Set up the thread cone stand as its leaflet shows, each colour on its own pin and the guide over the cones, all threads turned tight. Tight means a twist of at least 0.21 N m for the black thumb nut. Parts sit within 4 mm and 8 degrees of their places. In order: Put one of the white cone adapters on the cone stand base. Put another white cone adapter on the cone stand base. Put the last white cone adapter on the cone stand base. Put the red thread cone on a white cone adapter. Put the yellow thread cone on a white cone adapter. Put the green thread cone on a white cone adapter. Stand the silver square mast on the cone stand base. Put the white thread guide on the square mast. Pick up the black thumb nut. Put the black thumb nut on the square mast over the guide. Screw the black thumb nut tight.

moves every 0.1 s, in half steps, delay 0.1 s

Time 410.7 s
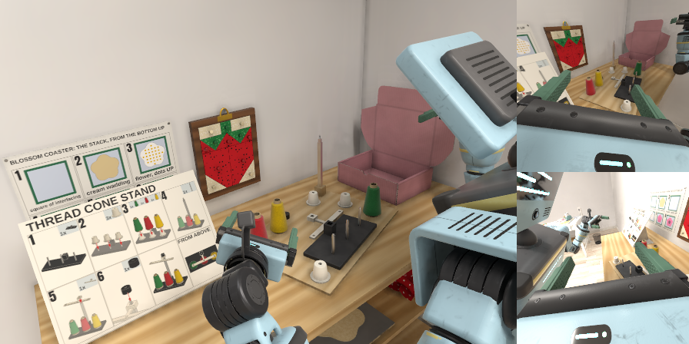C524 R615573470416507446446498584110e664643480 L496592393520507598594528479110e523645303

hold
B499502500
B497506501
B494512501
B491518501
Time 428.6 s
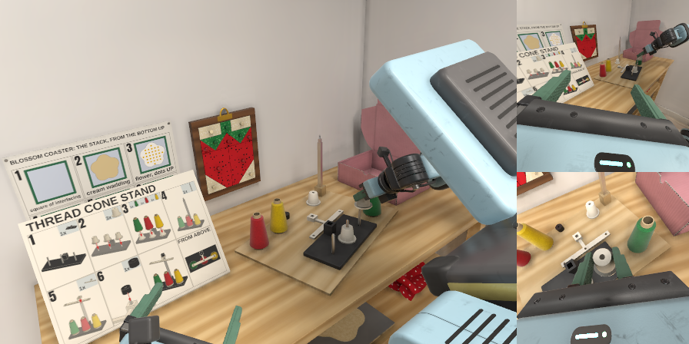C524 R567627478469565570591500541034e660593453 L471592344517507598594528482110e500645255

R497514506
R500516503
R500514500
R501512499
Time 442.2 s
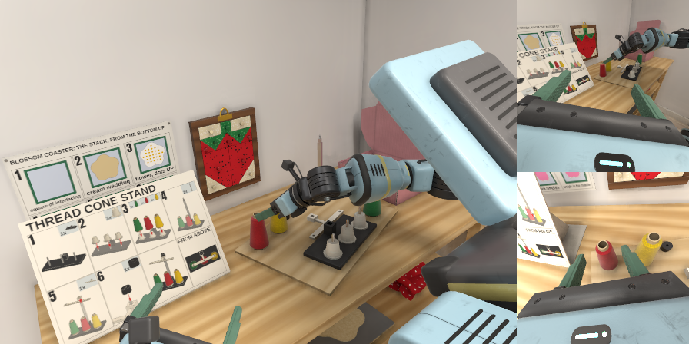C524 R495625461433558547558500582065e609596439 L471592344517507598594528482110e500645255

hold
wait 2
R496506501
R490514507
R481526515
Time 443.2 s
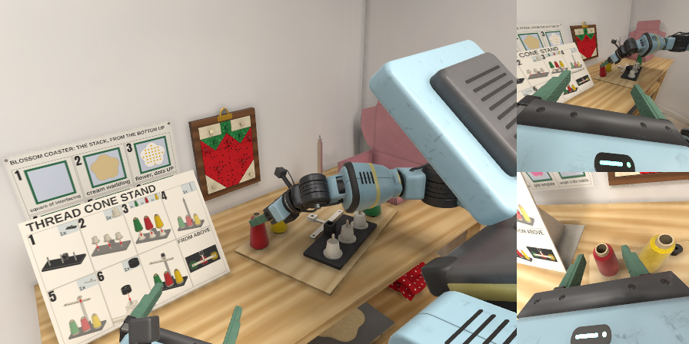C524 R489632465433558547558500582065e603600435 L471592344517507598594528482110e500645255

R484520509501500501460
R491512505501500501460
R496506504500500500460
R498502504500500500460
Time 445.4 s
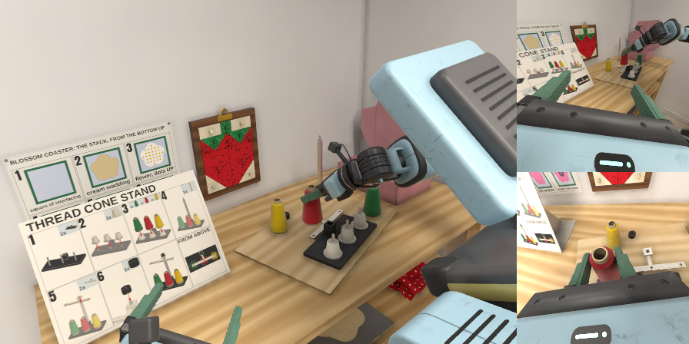C524 R528614460433557547558500582042e637591451 L471592344517507598594528482110e500645255

R599482486e593488509
R598488487
R594492489
R578502492
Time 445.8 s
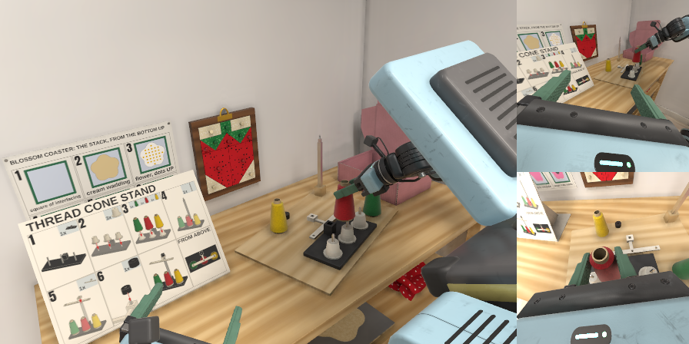C524 R549611457433557547558500582042e657589453 L471592344517507598594528482110e500645255

R560510496
R533514500
R510512502
R500506503
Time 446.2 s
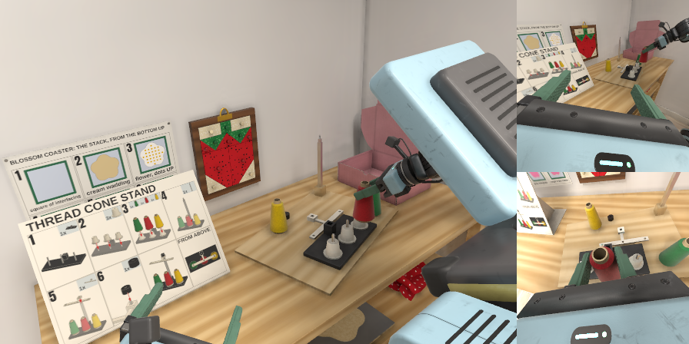C524 R560613456433557547558500582042e670591452 L471592344517507598594528482110e500645255

hold
R500500500
hold
hold
R491500505
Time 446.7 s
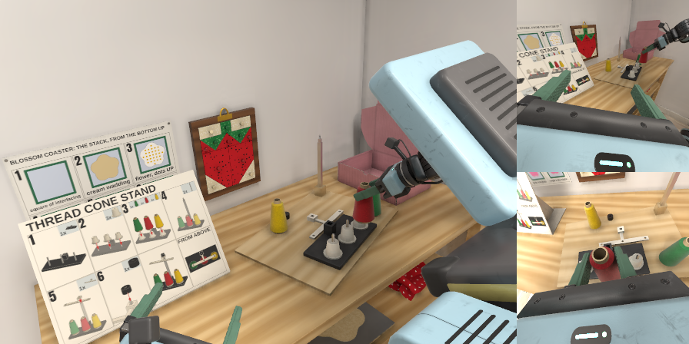C524 R560613457433557547558500582042e670592452 L471592344517507598594528482110e500645255

R484500512
R477502516
R472504520e474496502
R470506523
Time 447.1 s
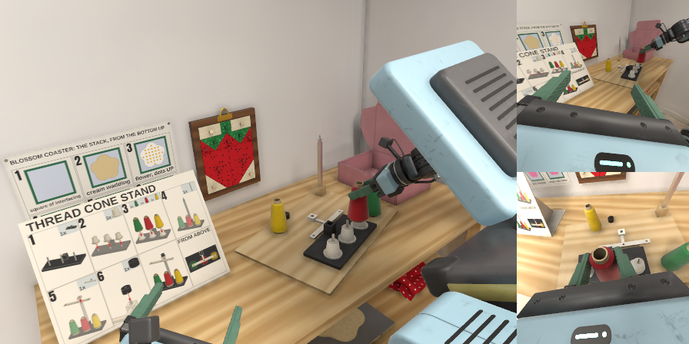C524 R556613459433557547558500582042e667592452 L471592344517507598594528482110e500645255

R472506520
R481508512
R490510507
R497518503
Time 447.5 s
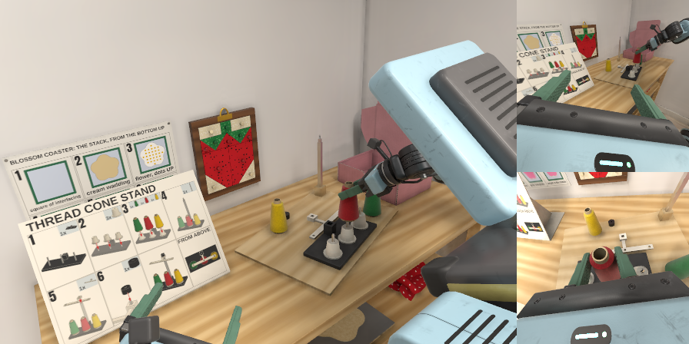C524 R551615463433557547558500582042e663592453 L471592344517507598594528482110e500645255

R500526500
R500536500
R500544500
R500548500e506520500
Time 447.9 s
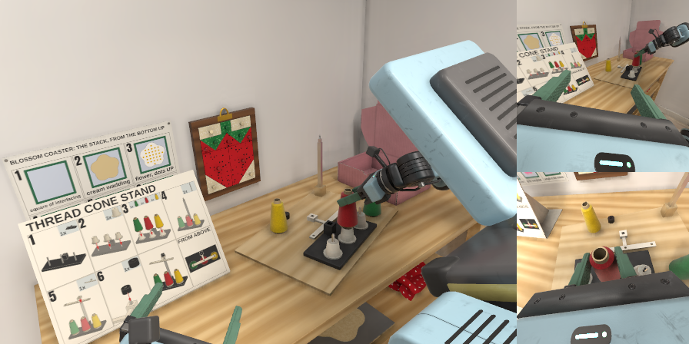C524 R550622464433557547558500582042e662595453 L471592344517507598594528482110e500645255

R501548499e501518499
R501538499
R500530500
R500516500
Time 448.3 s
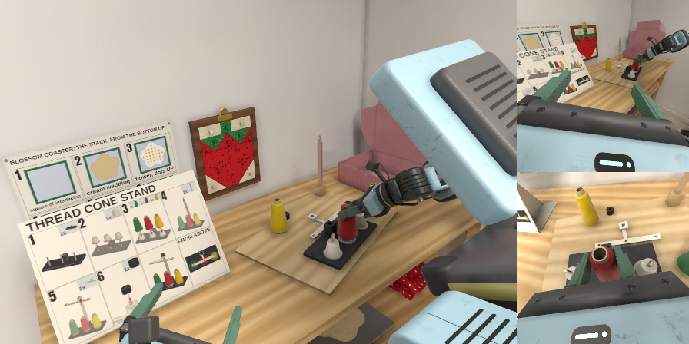C524 R551631464433557547558500582042e663600453 L471592344517507598594528482110e500645255

R500508500
R500506500
hold
hold
R500506500499500499517
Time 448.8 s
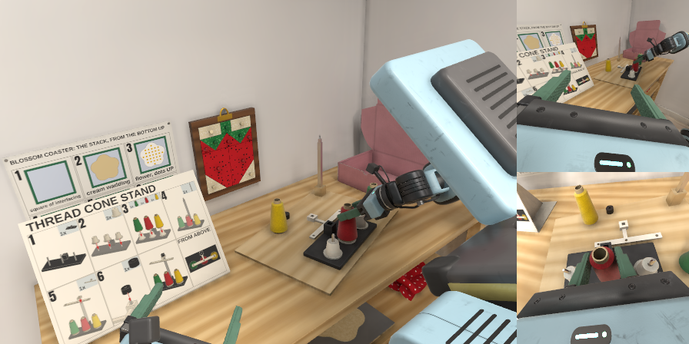C524 R551632464433557548558500582042e663601453 L471592344517507598594528482110e500645255

hold
hold
hold
R503494497
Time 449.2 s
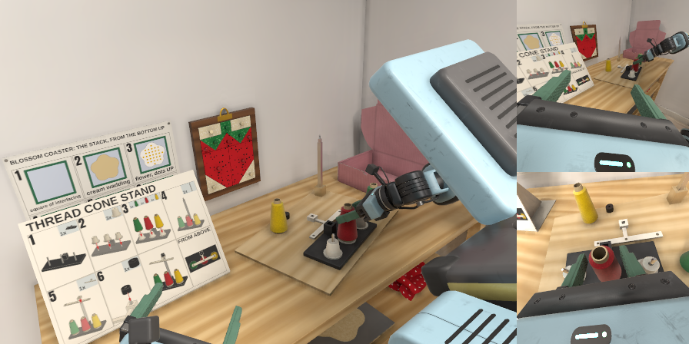C524 R551633464433557547558500582059e663602453 L471592344517507598594528482110e500645255

R507488493
R519476488
R530460480
R523448478500504500506
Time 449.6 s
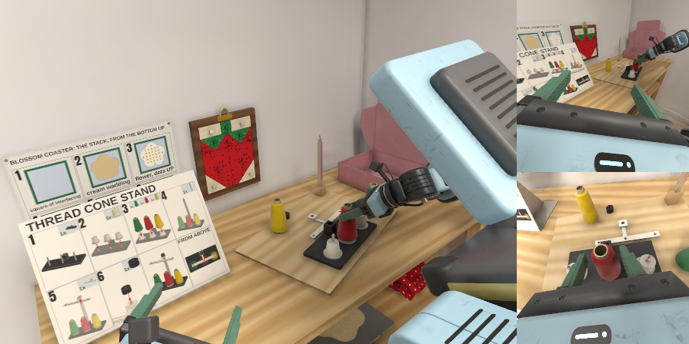C524 R553629462433557547558500582059e665600453 L470592344517507598594528482110e500645255

R498442486499510499500e479462504
R462452500497514497500
R429472518497518494500
R410490530496520496500
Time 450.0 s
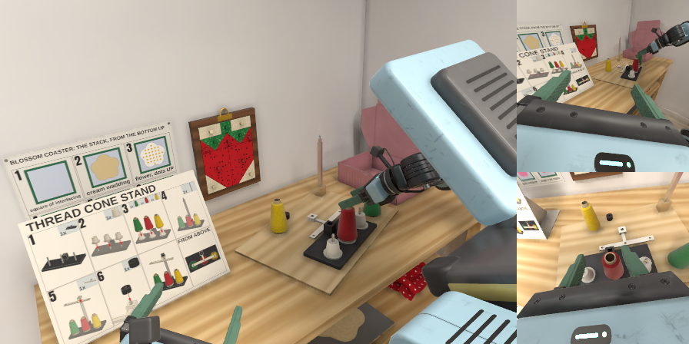C524 R550618460438559552564500577065e661594453 L471592344517507598594528482110e500645255

R407498533497520497500e391490490
R408502534497518497500e392490481
R408506537497518497500e396494474
R410512538499518499500
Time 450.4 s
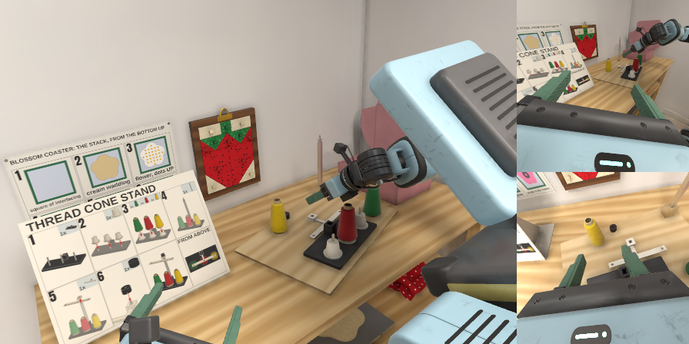C524 R530618467448562558574500567065e637591451 L471592344517507598594528482110e500645255

R414518540499516499500
R427522536499512499500
R445524532500508500500
R465520524500506500500
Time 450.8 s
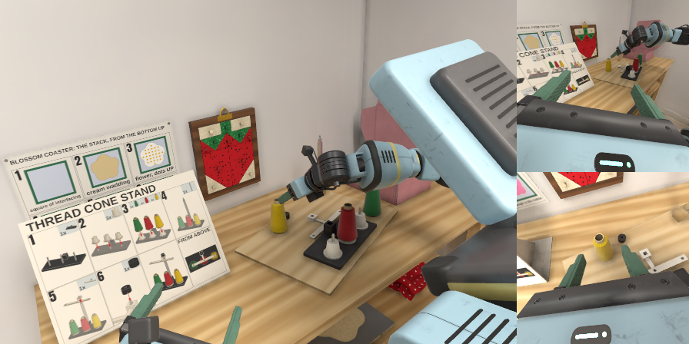C524 R513622475455564562581500558065e616592443 L470592344517507598594528482110e500645255

R483514516
R494508508
R497504503
hold
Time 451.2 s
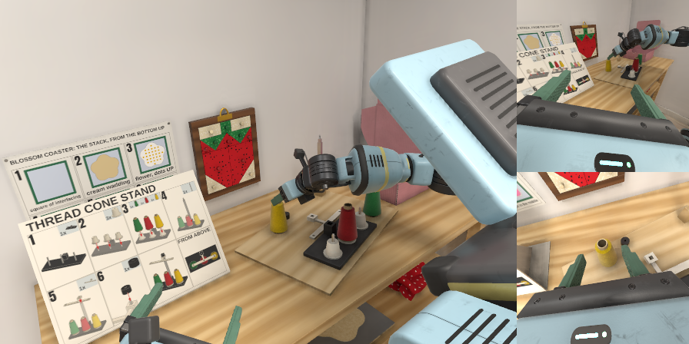C524 R509624478456564563582500557065e610594440 L471592344517507598594528482110e500645255

hold
hold
R497506506
R494514511
R488528519
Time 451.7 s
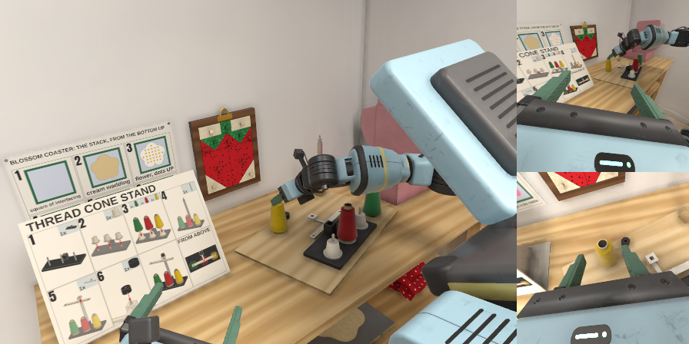C524 R509625478456564563582500557065e610594440 L471592344517507598594528482110e500645255

R482536525
R479538528
R481534526
R485528522
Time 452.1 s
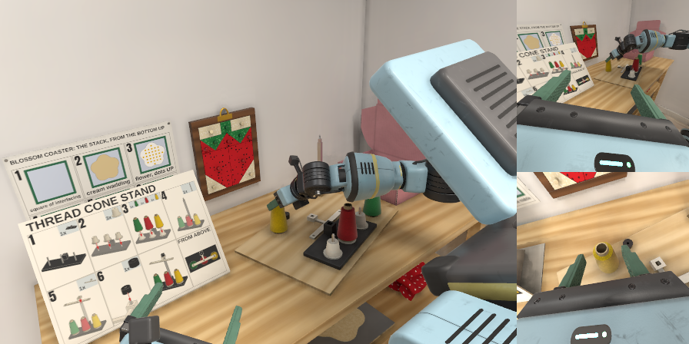C524 R505632483457565563582500557065e605598437 L471592344517507598594528482110e500645255

R490520515501500501460
R494514508501500501460
R496506504500500500460
R499500501500500500460
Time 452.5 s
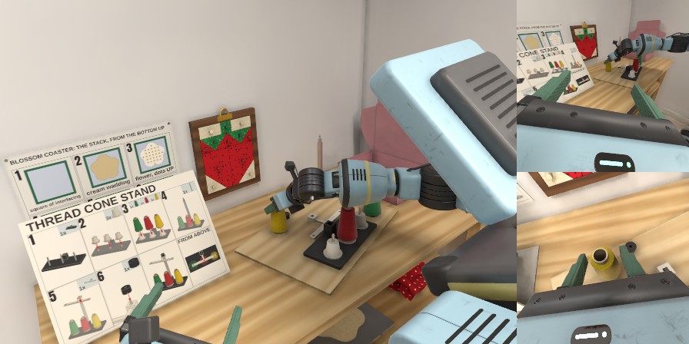C524 R503637487456564563582500557051e602600434 L471592344517507598594528482110e500645255

R500500500500500500490
R501500501500500500490
R501500501500500500490
hold
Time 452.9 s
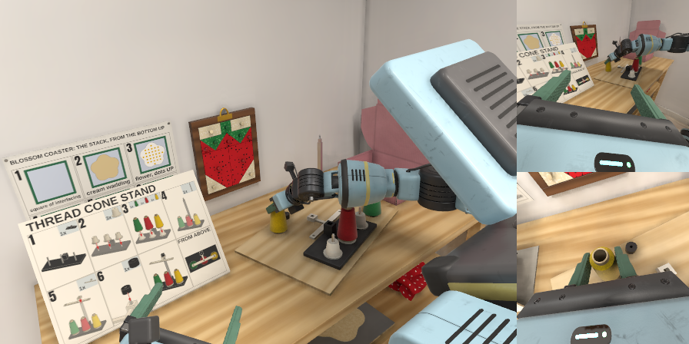C524 R503637487456564563582500557042e601601434 L471592344517507598594528482110e500645255

R500500500
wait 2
R500488500
R500474500
R504446499
R513426496
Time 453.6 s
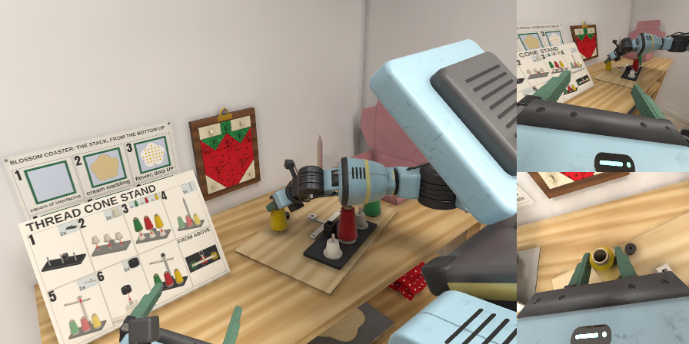C524 R503635487456564563582500557042e602599434 L471592344517507598594528482110e500645255

R533416491500498500500
R551420487500496500500
R568428485500496500500
R577438483499494499500e582464544
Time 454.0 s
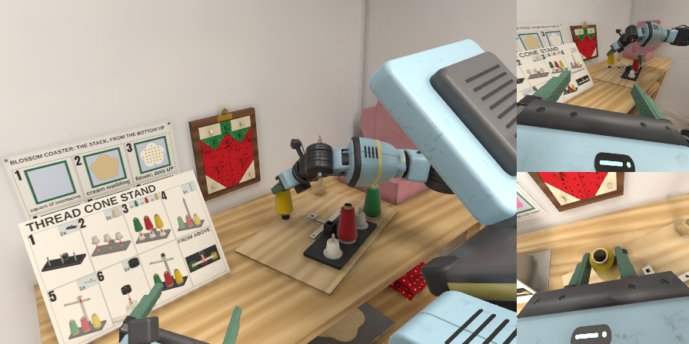C524 R509618485455564563581500558042e610591440 L470592344517507598594528482110e500645255

R584450479499494499500
R590460479499494499500
R593466479500494500500
R595474479499494499500
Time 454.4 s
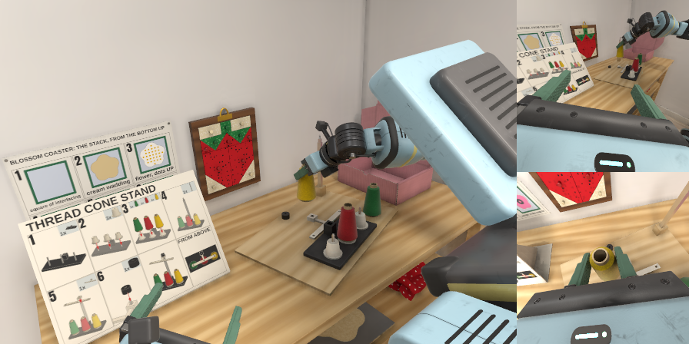C524 R527606481453564561579500562042e629585448 L471592344517507598594528482110e500645255

R598482476499494499500
R600488478499492499500
R600498478500492500500
R598508479497494500500e605508500
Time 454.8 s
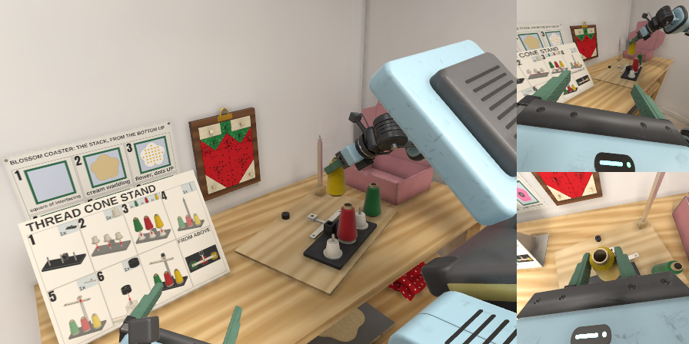C524 R548601476450564558575500566042e650585452 L470592344517507598594528482110e500645255

R593522482497494500500e601512493
R584534487499494499500e594518489
R558548492500494500500
R531552498
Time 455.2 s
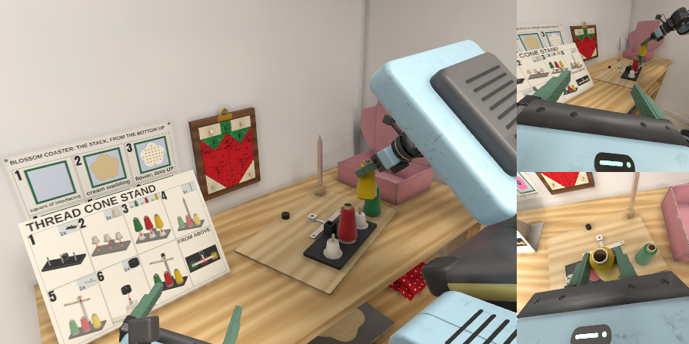C524 R568605472447564556572500569042e672588451 L471592344517507598594528482110e500645255

R511536503
R503518503499500499500
R500508500
hold
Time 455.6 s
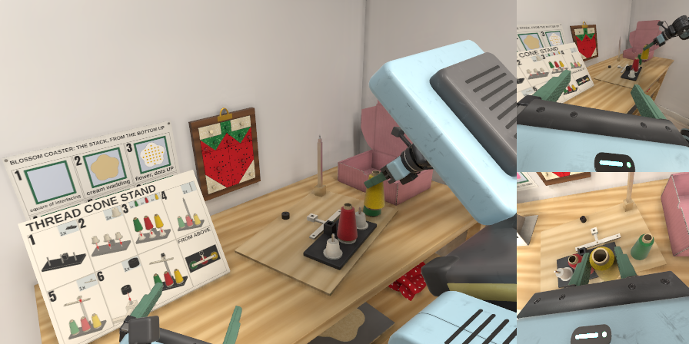C524 R572613472446564555571500570042e677592450 L470592344517507598594528482110e500645255

hold
hold
hold
R494500508
R487500515
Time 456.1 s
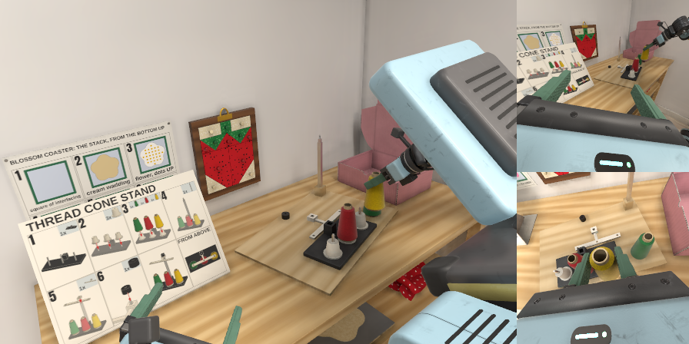C524 R572613472446564554571500570042e677592450 L471592344517507598594528482110e500645255

R480502522
R475504526
R475506526
R477508525
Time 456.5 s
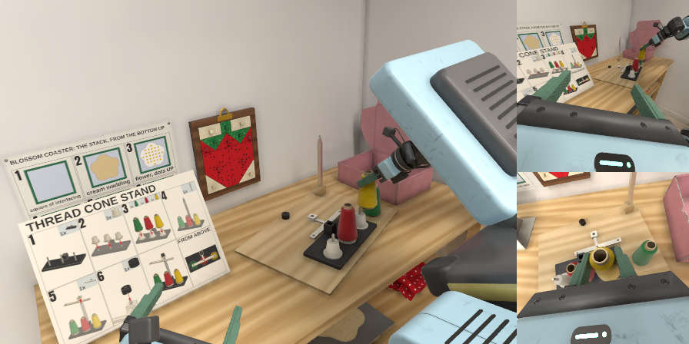C524 R568614477446565554571500570042e674592451 L471592344517507598594528482110e500645255

R484508518
R491510508
R497516503e500502500
R499526501e500504500
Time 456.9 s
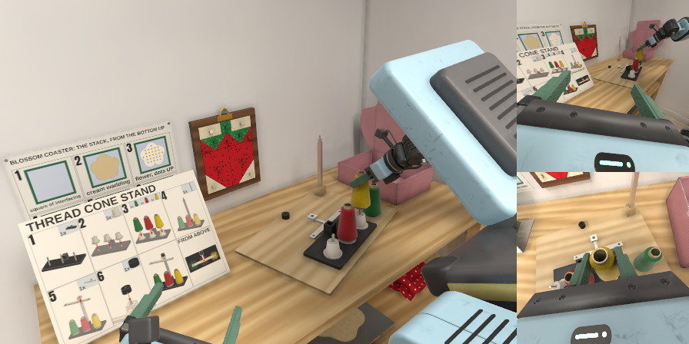C524 R565616480446565554571500570042e670594452 L471592344517507598594528482110e500645255

R500536500
R501544499
R501548499
R500548500
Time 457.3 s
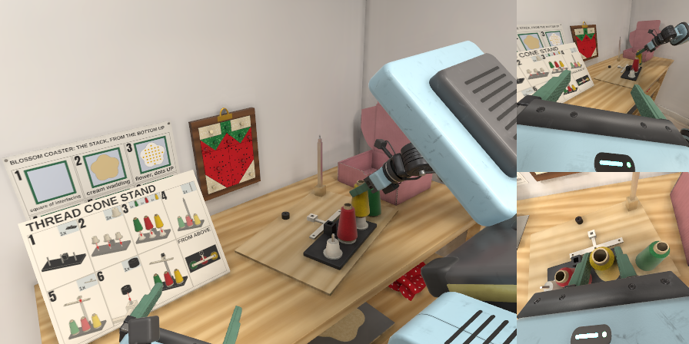C524 R565625481446564554571500570042e671596452 L471592344517507598594528482110e500645255

R500540500
R500528500
R501516499
R500508500
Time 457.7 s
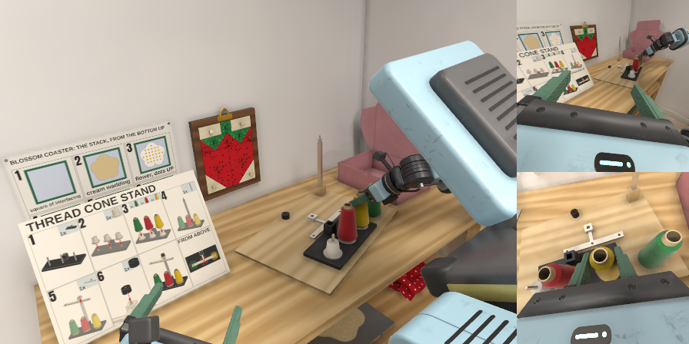C524 R565632481446564554571500570042e671601452 L471592344517507598594528482110e500645255

R500506500
hold
hold
R500506500500500500517
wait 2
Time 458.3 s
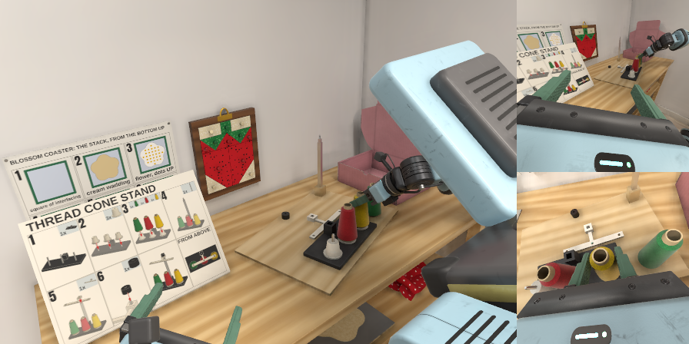C524 R565633480446564555571500570044e671601452 L471592344517507598594528482110e500645255

hold
R503494497
R509486492
R519470482e517478498
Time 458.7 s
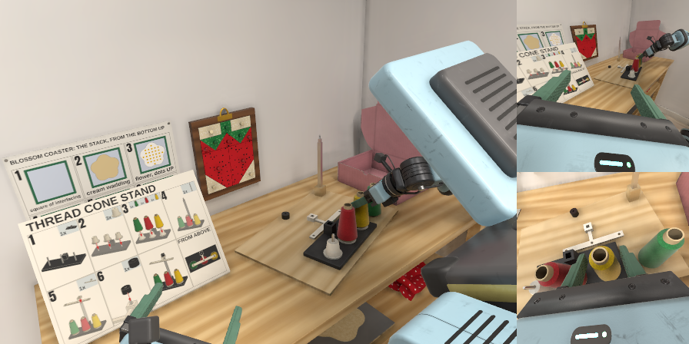C524 R565633480446564555571500570059e672601452 L471592344517507598594528482110e500645255

R531452468
R545446477499508499506
R559456505499520499500
R564476533500530500500
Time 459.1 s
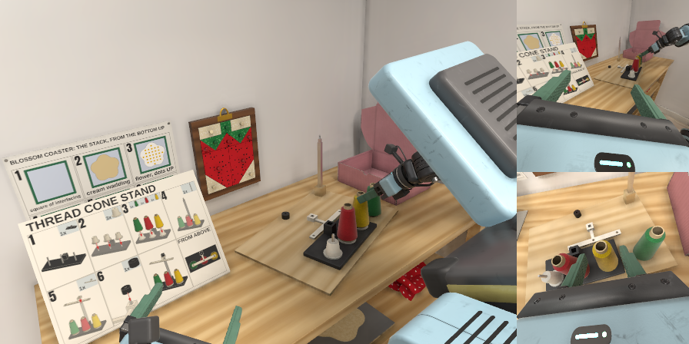C524 R571624475447564556573500569061e677597451 L471592344517507598594528482110e500645255

R559494551500534500500
R548508559500532500500e510498496
R535520558500528500500
R521520546500520500500
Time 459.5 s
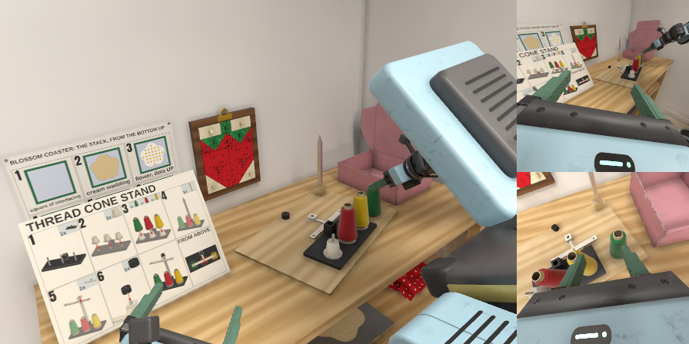C524 R584621485461564566587500550065e682596449 L471592344517507598594528482110e500645255

R508516526
R501508510
R500502503500502500500
R500500500
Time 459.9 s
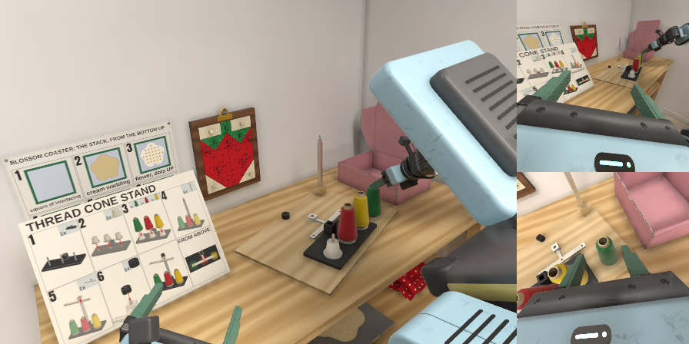C524 R587625491467564569591500542065e681597449 L471592344517507598594528482110e500645255

hold
hold
hold
R497506506
R494514514
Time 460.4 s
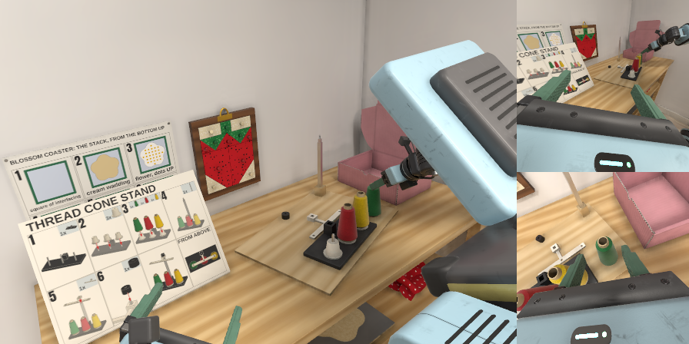C524 R587625492468564570591500541065e681597449 L471592344517507598594528482110e500645255

R491524525
R488532534
R486538535
R488536531
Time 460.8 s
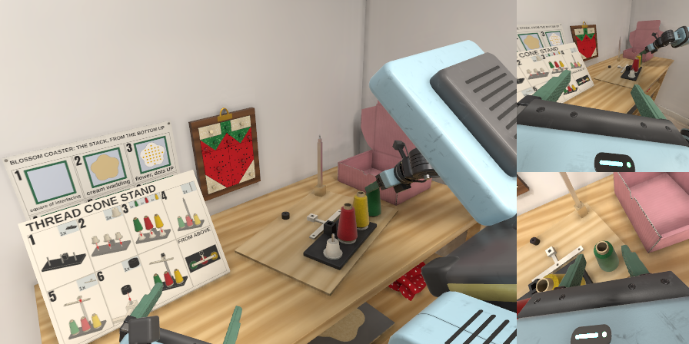C524 R584631498468564570591500541065e679599450 L471592344517507598594528482110e500645255

R489530524
R491520517500500500460
R495512510500500500460
R497506506500500500460
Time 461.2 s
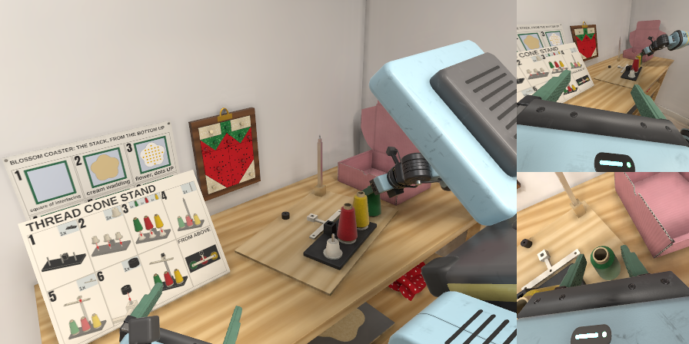C524 R582637502468565569591500541056e676602450 L471592344517507598594528482110e500645255

R499502501500500500460
R500502500500500500490
R500502500500500500490e503492500
R500502500500500500490
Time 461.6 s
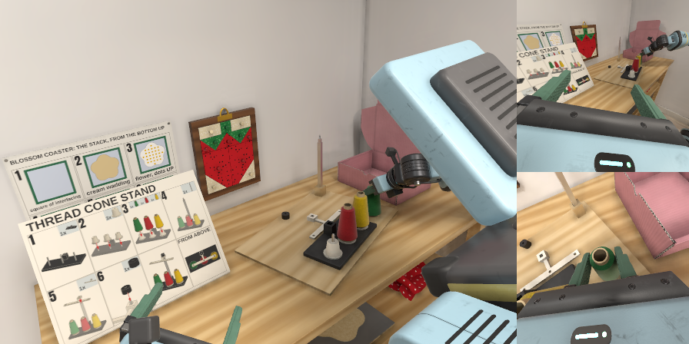C524 R582637503468564570591500541042e675602451 L471592344517507598594528482110e500645255

hold
hold
R499490501
R500476497500498500500
R506450480
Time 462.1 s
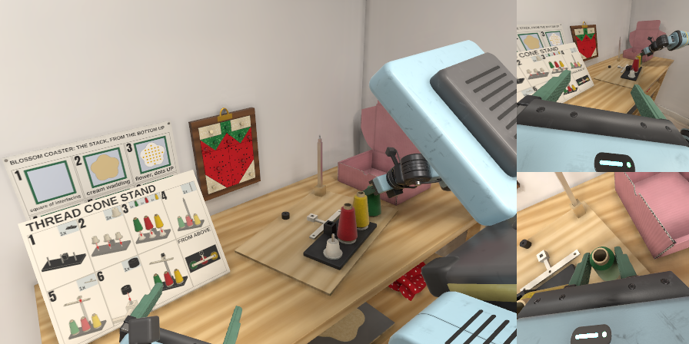C524 R582637503468564570591500541042e675601451 L471592344517507598594528482110e500645255

R514432459500496500500
R513428438500490500500
R508432424500484500500
R498438414500478500500e523472492
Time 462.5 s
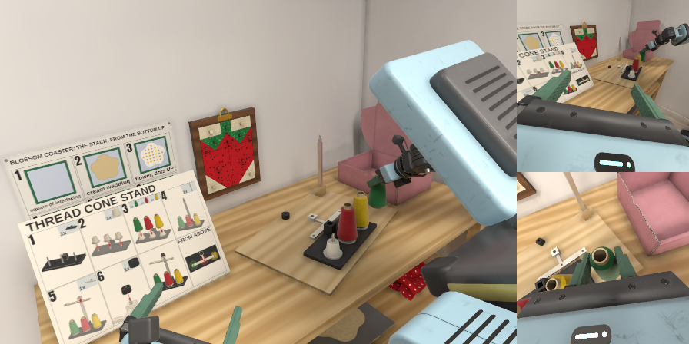C524 R584624495465564568589500545042e680597450 L471592344517507598594528482110e500645255

R491444409500472500500e520472492
R482450405500468500500e511474495
R473456404499466499500
R466466408499464499500
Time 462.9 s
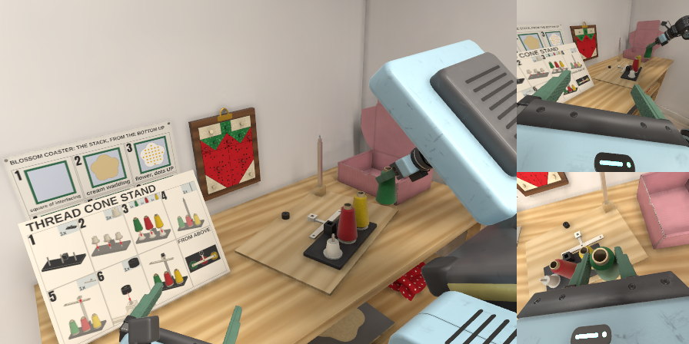C524 R582611475453564561579500562042e684591448 L471592344517507598594528482110e500645255

R459472412499464501500
R454480417499462501500
R450486423500462500500
R444496429500464500500e463492510
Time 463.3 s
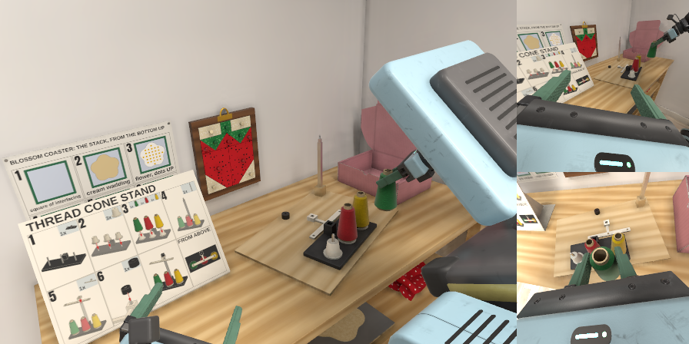C524 R574605456438564545559500581042e680589449 L471592344517507598594528482110e500645255

R435504437500464500500e453496511
R424516454500466500500e440506512
R417530471499472501500e437516512
R427534489499480501500
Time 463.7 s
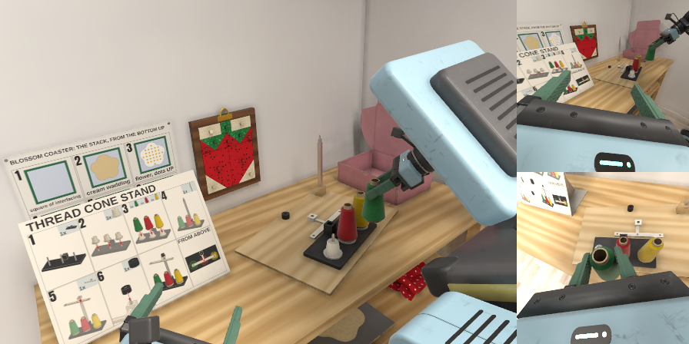C524 R560606443429565528536499593042e670588452 L471592344517507598594528482110e500645255

R443530507501490501500
R467520512501496501500
R486510508
R496504504
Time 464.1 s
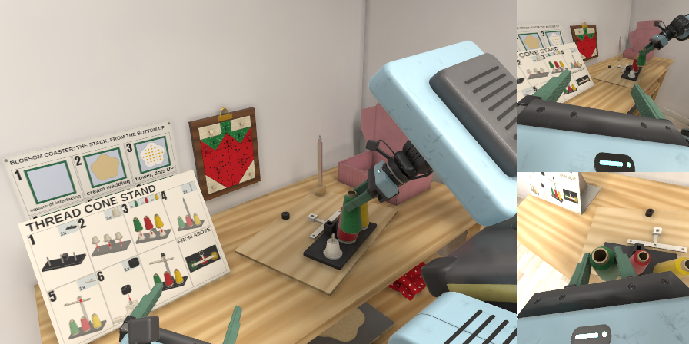C524 R547612442426564520526500596042e660592453 L470592344517507598594528482110e500645255

hold
hold
hold
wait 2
R486500505
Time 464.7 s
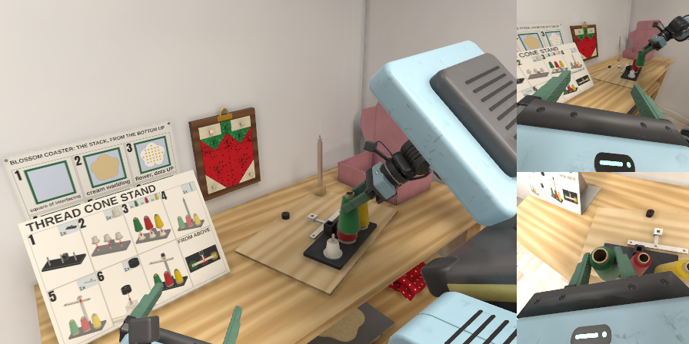C524 R546613443426564520526500596042e660592453 L471592344517507598594528482110e500645255

R470502509
R461508512
R459508511
R471508508
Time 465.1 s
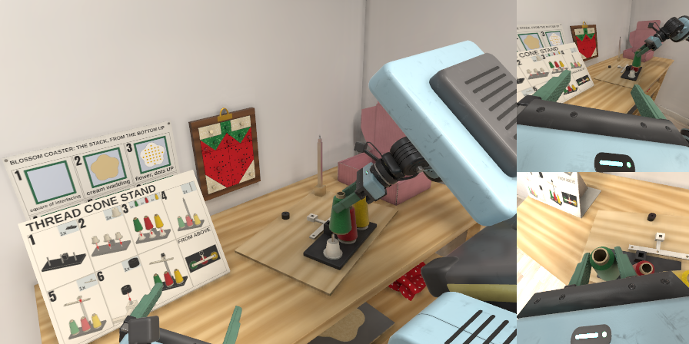C524 R540614445426564520526500596042e655593453 L470592344517507598594528482110e500645255

R484512504
R496518501
R500526500e503508500
R501536501e506512500
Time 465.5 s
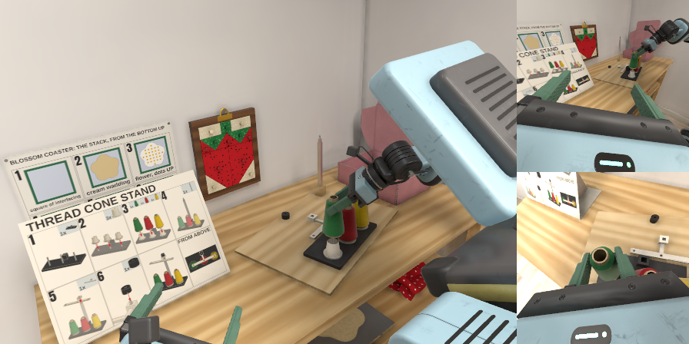C524 R537617446426564520526500596042e651595453 L471592344517507598594528482110e500645255

R500542500
R501550499
R500548500
R500540500
